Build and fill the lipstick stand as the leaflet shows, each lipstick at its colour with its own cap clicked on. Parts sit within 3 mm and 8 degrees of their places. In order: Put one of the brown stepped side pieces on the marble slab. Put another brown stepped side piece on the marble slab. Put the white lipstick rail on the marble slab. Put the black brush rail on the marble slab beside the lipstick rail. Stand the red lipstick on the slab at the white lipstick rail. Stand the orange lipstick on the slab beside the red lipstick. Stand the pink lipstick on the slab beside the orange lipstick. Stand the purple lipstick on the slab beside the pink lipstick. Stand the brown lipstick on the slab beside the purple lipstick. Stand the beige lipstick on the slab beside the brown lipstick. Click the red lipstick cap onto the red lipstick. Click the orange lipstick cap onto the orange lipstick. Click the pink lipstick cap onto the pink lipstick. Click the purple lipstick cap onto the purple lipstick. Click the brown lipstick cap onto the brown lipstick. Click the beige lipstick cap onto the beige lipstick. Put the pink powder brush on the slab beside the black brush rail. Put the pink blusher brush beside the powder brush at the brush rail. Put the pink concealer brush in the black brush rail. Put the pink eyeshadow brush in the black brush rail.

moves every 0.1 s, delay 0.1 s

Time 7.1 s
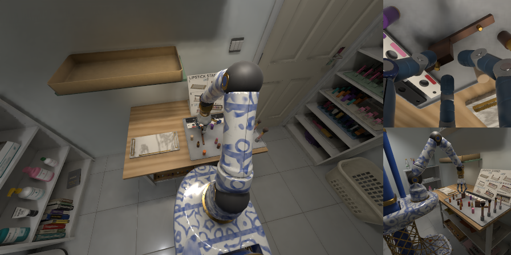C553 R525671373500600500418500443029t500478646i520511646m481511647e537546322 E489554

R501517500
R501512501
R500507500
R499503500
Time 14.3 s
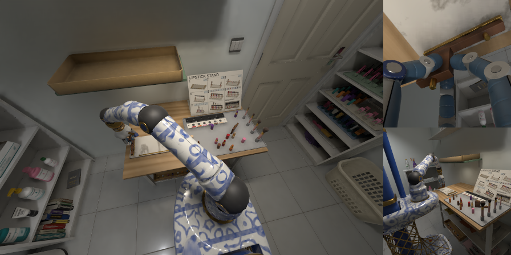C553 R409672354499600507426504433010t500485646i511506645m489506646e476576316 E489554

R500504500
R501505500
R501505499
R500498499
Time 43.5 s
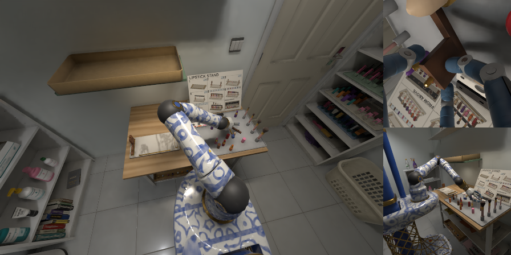C553 R575677390548571552412535532045t500459646i511506644m467520646e486584331 E489554

Rt500498500i522513502m498501500
Rt500502500i515509501m502499500
Rt500504500
R501497500t500504500
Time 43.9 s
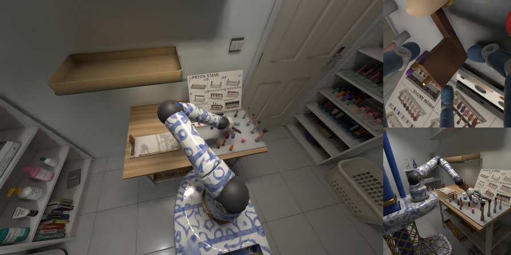C553 R575677390548571552412535532063t500459646i533519647m466520646e486584331 E489554

R501491500
R500482500
R499471500
R500465501499499499500
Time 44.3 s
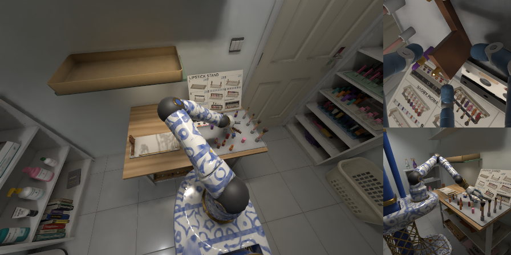C553 R575670390547571552412535532062t500461646i534519647m466520646e488575328 E489554

R501467501496495497500
R500474501492490495500t500503500i497498500m503498500
R501485501488484492500t500509500i492495500m508495500
R501493502485480489500t500512500i490494500m510494500
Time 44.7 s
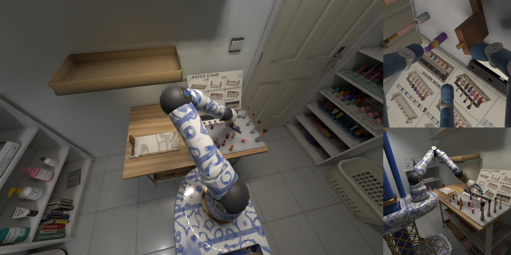C553 R575659390545573551412545515056t500464646i531518647m469518646e495561323 E489554

R500498503484478488500t500512500i489494500m510494500e511491500
R500498502484477488500t500502500i498499500m501499500
R501498502484477489500t500504499i494497498m506497498e516489500
R501498503484477490500t500503500i497498500m502499500
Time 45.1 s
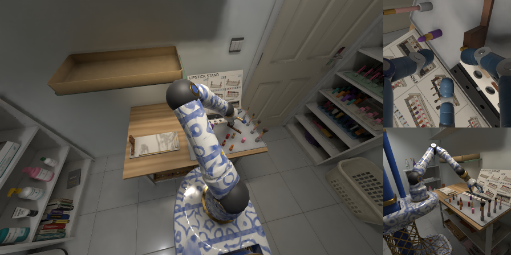C553 R575658391542578547423558473038t500473646i523513646m476514646e501557323 E489554

R501499503484476490500i496498500m503498500e515492501
R500499503485475490500m502499501
R500500502485475490500t500502499i497498499m503498499
R501500502485475490500t500500501i500500501m500500501
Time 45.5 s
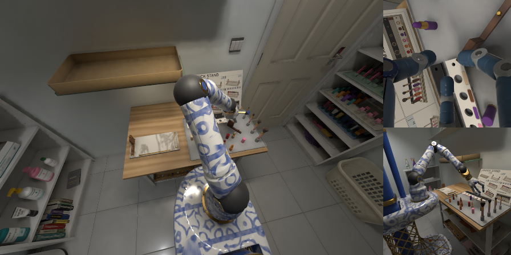C553 R575658392537582543449557435030t500477646i519511646m480512646e505555323 E489554

R500500503486475491500t500501500i499499500m501499500
R500500503486475492500t500504499i495497498m505497498
R501500502487475492500t500501500i501500500m501499500
R501500503487474492500t500499500i501501500
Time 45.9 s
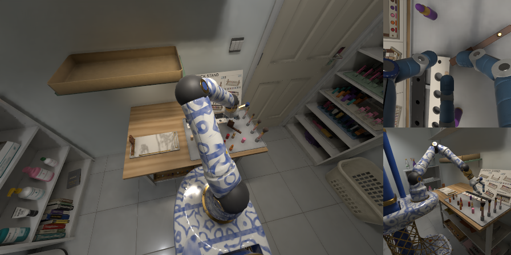C553 R575659393533587538486544411024t500480646i517509645m482510645e506556325 E489554

R500501502487474492500i503502501
R500501502488473492500
R500501502488473493500
R501501503488473494500
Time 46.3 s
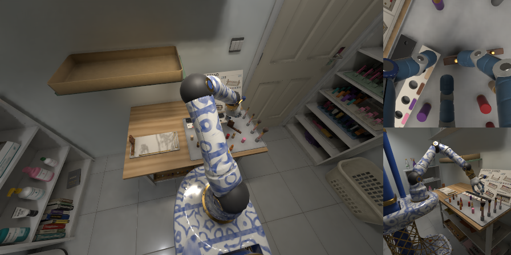C553 R575659394528590532532523408029t500477646i519511646m481511646e510556327 E489554

R500502502488473494500
R501501502489473494500
R500501502490472495500
R501501502490472495500
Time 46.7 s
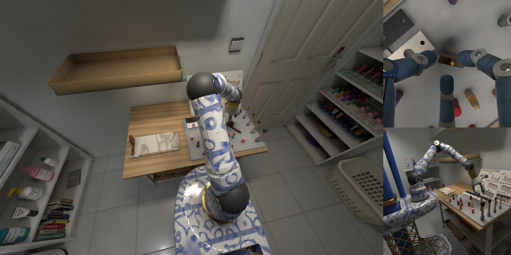C553 R575660395524593528565507424029t500477646i519511646m481511646e515555328 E489554

R501501501490472495500
R500502501490472495500
R500502502490472496500
R501501501491472497500
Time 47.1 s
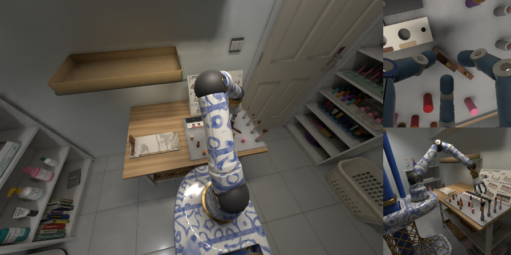C553 R575661395519596522592490463029t500477646i519511646m481511646e521555329 E489554

R501501501491471497500
R500502501492471497500
R500502501492471498500
R500502501492471498500
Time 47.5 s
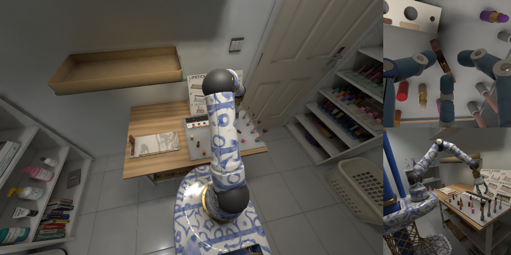C553 R575662395514597517599485502029t500477646i519511646m481511646e527555330 E489554

R501502501492471499500
R500502501493471499500e511503504
R501502501494471499500
R500502500494470500500
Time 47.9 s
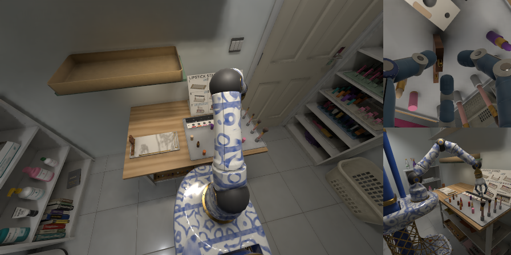C553 R575663396510599512588486545029t500477646i519511646m481511646e532556332 E489554

R500502500493470500500
R501502501494471500500
R500502501495471501500
R500502500495471502500
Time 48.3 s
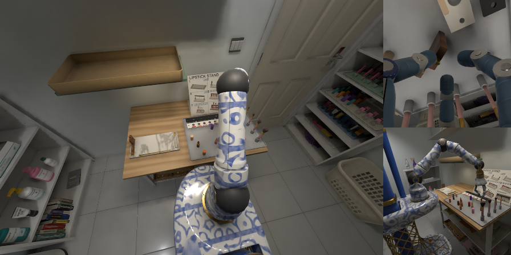C553 R575664396504600505555493583029t500477646i519511646m481511646e538557333 E489554

R500503500495473502500
R501503501496476502500
R501502501498481501500
R500501500499487501500
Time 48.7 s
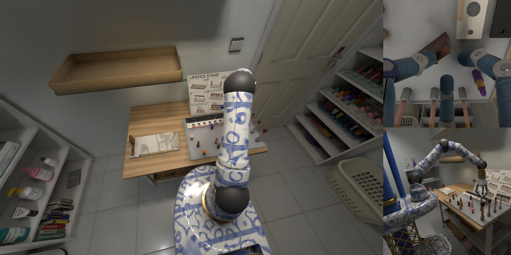C553 R575665396501600501525499597029t500477646i519511646m481511646e543559334 E489554

R500500500499493501500
R500500500499497500500
hold
R500500500500500500500
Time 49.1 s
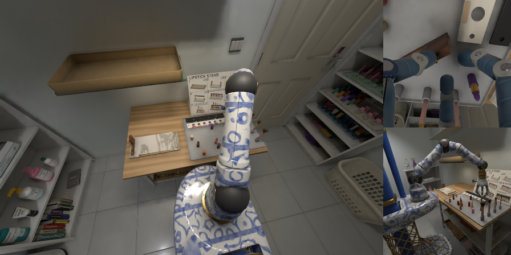C553 R575665396501600500520500598029t500477646i519511646m481511646e544559334 E489554

R500500500
hold
R500500499
R500503497
R500507497
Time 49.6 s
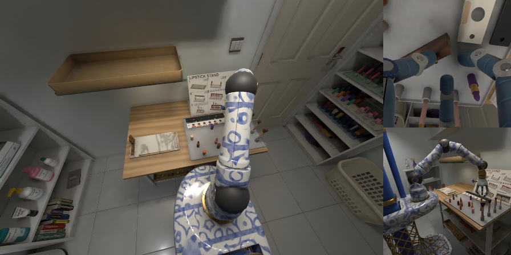C553 R575666395500600500520500598029t500477646i519511646m481511646e544559334 E489554

R500512498500501500500
R500516499
R500518500
R500517500
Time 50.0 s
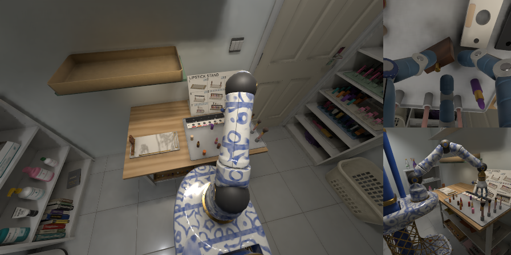C553 R575672395500600500521500598029t500477646i519511646m481511646e545562336 E489554

R500512500
R500507500
R500503500
R500501500
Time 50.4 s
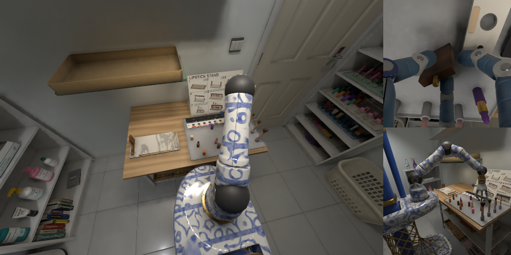C553 R575676395500600500521500598029t500477646i519511646m481511646e545564338 E489554

Rm501500500
Rt500504500i496498500m504498500
hold
Rt500504500i496498500m504498500
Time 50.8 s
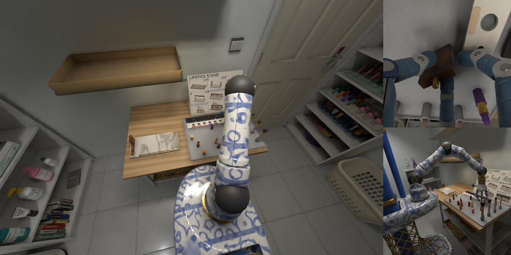C553 R575676395500600500521500598023t500480646i517510646m483510647e545564338 E489554

Rt500504500i496497500m504498500
Rt500504500i496498500m504498500
Rt500504500i496497500m504498500
Rt500504500i496497500m504497500
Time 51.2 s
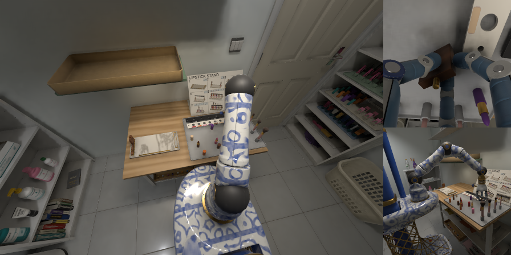C553 R575676395500600500521500598015t500484646i513508647m487508647e545564338 E489554

Rt500499500i499499500m501499500
Rt500503498i495497497m505497497
Rt500507497i491495495m509495495
Rt500508496i491495494m509495494
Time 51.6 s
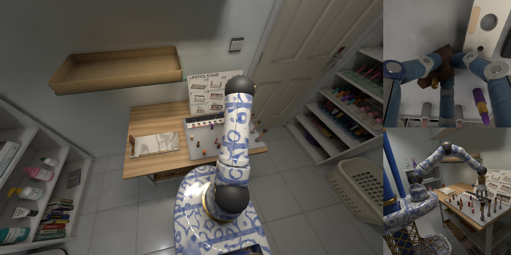C553 R575676395500600500521500598011t500485646i511506646m489507646e545564338 E489554

Rt500506497i494497496m506496496
Ri494497497
Rt500505498
Ri495497498m506495497
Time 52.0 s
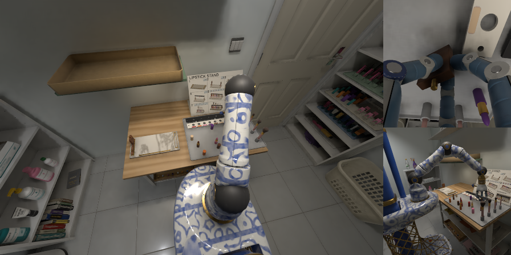C553 R575676395500600500521500598011t500486646i511507646m489507646e545564338 E489554

hold
hold
R500493500
R499484499
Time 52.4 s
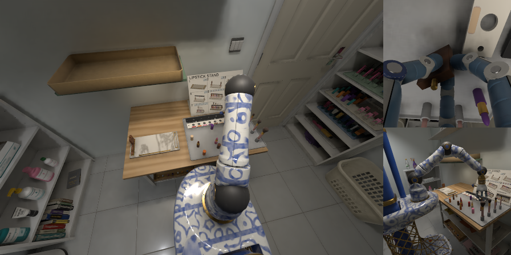C554 R575675395500600500521500598011t500486646i511506646m489507646e545563337 E489554

R494473497500502500500
R486464495500505500500
R474463492499507500500t500506497i494496497m507494496
R462468489499508501500t500507497i493496496m508493495
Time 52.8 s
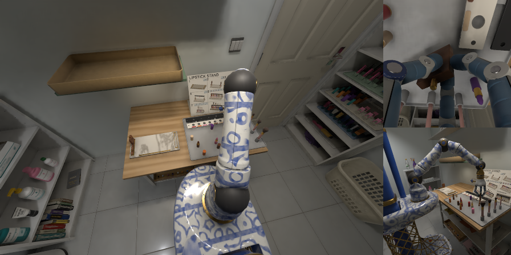C553 R569662393500600500527500596011t500486646i511506646m489507646e540555331 E489554

R455476486499509500500t500508496i492495495m509493494
R451484485500509500500
R448490484500509500500
R447494484499509500500i493496497m509493495
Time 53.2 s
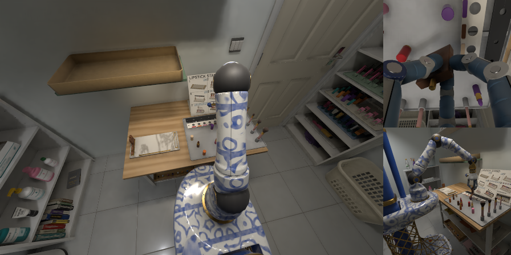C553 R549654387501600501540499592010t500486646i510506645m489506646e529546321 E489554

R447497484499508501500e473492484
R447499484499508501500
R447500484499509500500
R448500484500509500500
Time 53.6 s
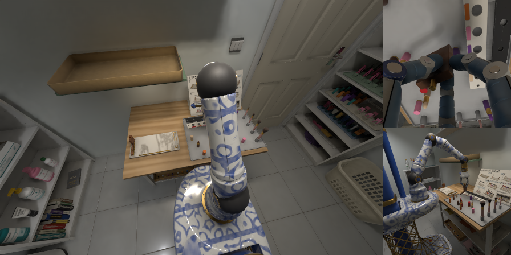C553 R523654379501600500553499585010t500486646i510506646m489506646e517543314 E489554

R448500484500509501500
R447500483500509501500
R447500484499508500500
R447501484499508500500
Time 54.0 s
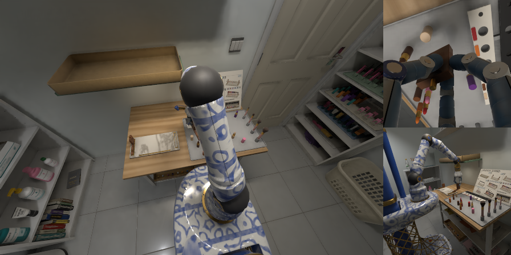C553 R500654372501600500564499577010t500486646i510506646m489506646e508542308 E489554

R448505487500509500500
R449511490500509501500
R456520498500508501500
R468528507500507501500
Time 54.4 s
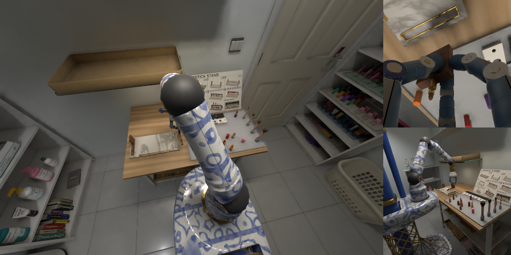C553 R480660370502600500573499568010t500486646i510506646m489506646e497547307 E489554

R481528511500505501500
R494523512500503500500
R500515508m509492494
R501508504501500501500i494496497m508492495
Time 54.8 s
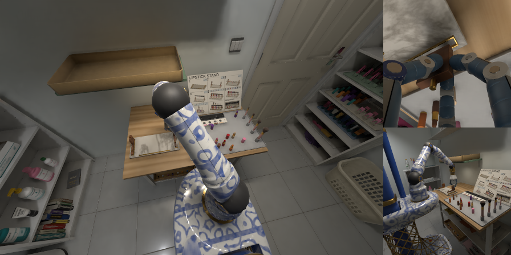C554 R476668374502600500576499565010t500486646i510506646m489506646e492555313 E489554

Rt500506497i497498498m506494496
hold
hold
hold
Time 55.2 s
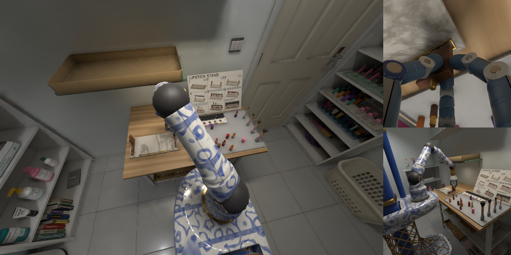C553 R477669374501600501576499565011t500486646i511506646m489506646e492555313 E489554

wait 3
R500500500499500500500
R499502502498500499500
R499504503496500499500
R500504504496499499500i498498499
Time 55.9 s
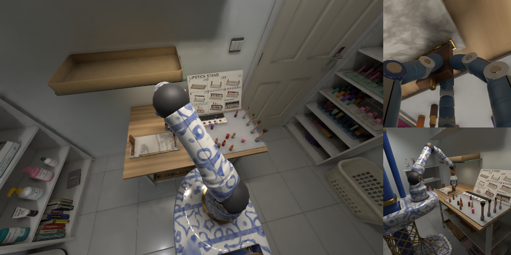C553 R476670375502600498576500565011t500486646i511506646m488506646e492557315 E489554

hold
R500501500
R501502499
hold
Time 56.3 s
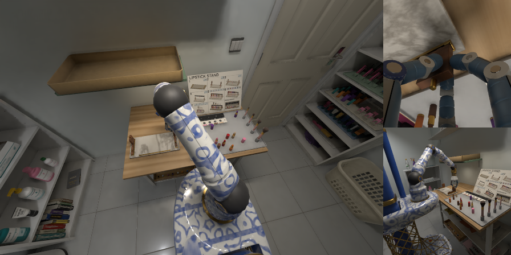C553 R476671375503600496575501566011t500486646i511506646m489506646e491558316 E489554

R502502499
R501502499
R500503500
R500504500
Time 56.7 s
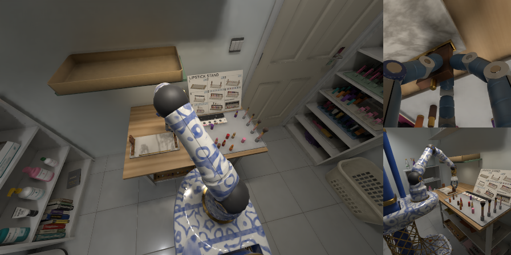C553 R477672375503600496575501566011t500486646i511506646m489506646e491558317 E489554

R500505500
R500505500
Rt499507497i496497498m507492495
R500499500t499508497i494496497m508491495
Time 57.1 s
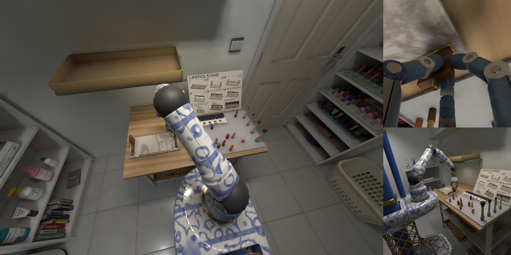C553 R477674375503600496575501566011t500486645i511506646m489506646e491559317 E489554

Rt499508496i493495496m508491494
R500500499
Ri494496497
hold
hold
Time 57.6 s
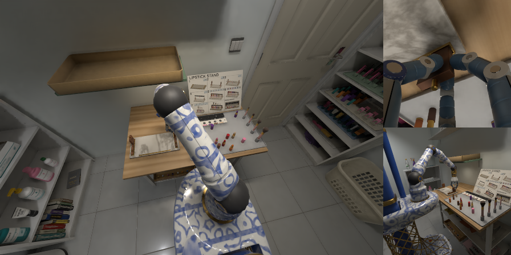C553 R477674375503600496575501566010t500486645i511506646m489506646e491559317 E489554

R500495499
R500490499
R500490499504501500500t499507497i496497498m507492495
R500493499507501500500t499506498i498499499m506493497
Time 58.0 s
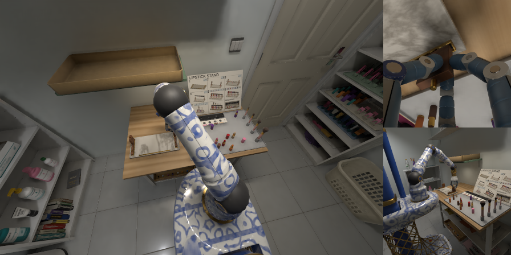C554 R477670375502600499576499565010t500486646i511506646m489506646e491557315 E489554

Rm506493496
R500498500t499507497
hold
hold
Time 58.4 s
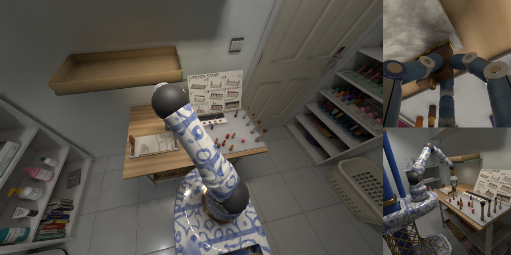C553 R477670375502600502576497565011t500486646i511506646m489506646e491555313 E489554

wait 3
R500501500
R500502501498500500500
R499502502496499501500
R499502503495499501500
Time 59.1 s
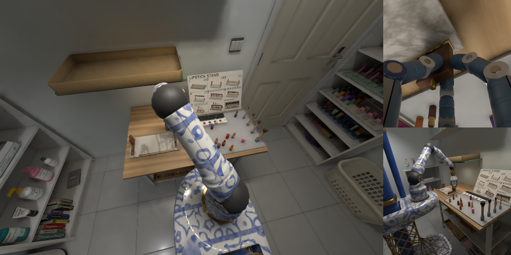C553 R476670375502600499575499566011t500486646i511506646m489506646e492556315 E489554

R501503502496499500500
R501503500
R502502498
R502502498
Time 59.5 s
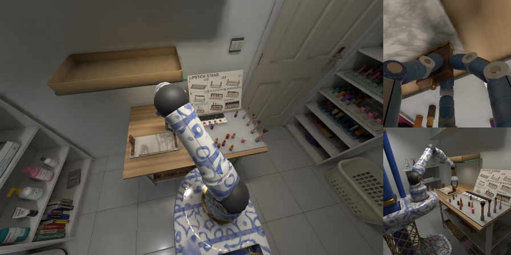C553 R477672375502600495575502566011t500486646i511506646m489506646e492558317 E489554

R501502499
R500504500
R499505501
R499505501
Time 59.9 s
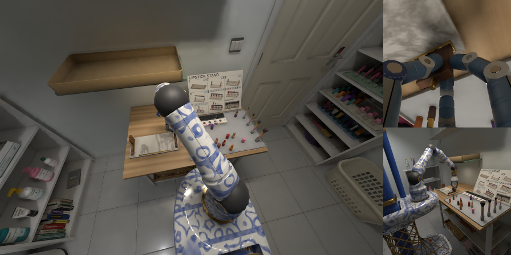C553 R477673375502600495575502566011t500486646i511506646m489506646e491559318 E489554

R500503500
R500499500t499507496i497497498m507493495
Rt499508496
R500500500t499508496
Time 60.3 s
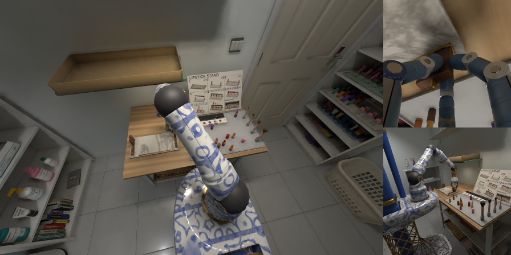C553 R477674375502600495575502566010t500486646i511506646m489506646e491559318 E489554

Rt499508496
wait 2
Rt500506497i497498499m506494496
Rt500502499i499499500m502498499
Rt500499500i501500500m499500500
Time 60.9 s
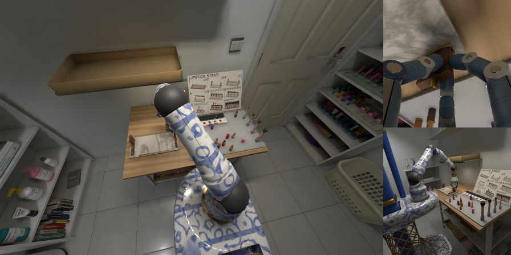C553 R477674375502600495575502566011t500485646i511506646m488506646e491559318 E489554

Rt500499500i501501500m499501500
Rt500498500i502501500m498501500
Rt500498500i502501500
Ri502501500
Ri503502500m498501500
R500499500t500499500i503502500m497502500
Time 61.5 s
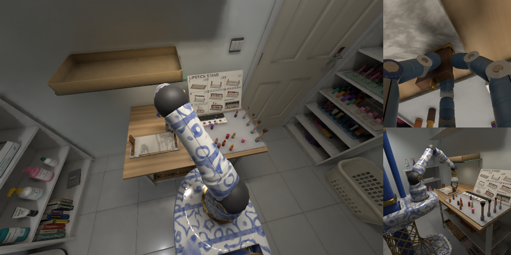C553 R477674375502600495575502566017t500482646i514507646m486508646e491559318 E489554

R500493500501500501500t500497500i504503500m496502500
R500486499503500501500
R503476496505500501500i502502501m498502501
R506469494507499501500t500497501i503502501m497502501
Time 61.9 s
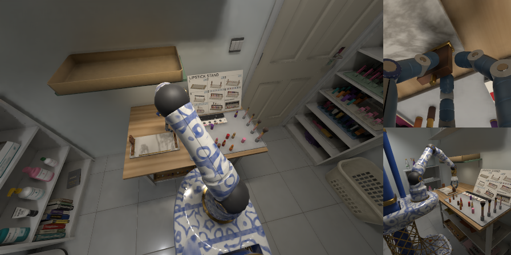C553 R477670375501600498575500566024t500480646i517510646m483510646e493554314 E489554

R517469491505493501500t500492501i507504501m493505501
R528474489502487500500t500487500i512507500m488507500
R537482495501484499500t500483500i515508500m485509500
R541489502501483498500t500484500i515509500m485509500
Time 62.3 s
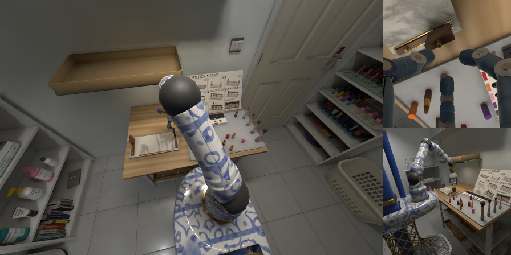C553 R485658371499600505566497575043t500470647i525515647m475515647e503543306 E489554

R542496509500483498500t500489500
R542500513500483499500
R541502517501483499500
R539503520501484499500
